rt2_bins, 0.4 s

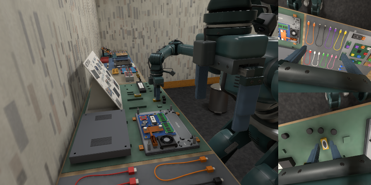R 358 -277 30, 1 0 -100, -1 100 0, 32. L 398 325 266, 0 0 -100, 0 100 0, 110. Base. Camera 570 576 407, -12 -92 -37, -99 15 -5

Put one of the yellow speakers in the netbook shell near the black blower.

0 128 128 121 128 128 128 180 128 128 128 128 128 128 0 128 128 128
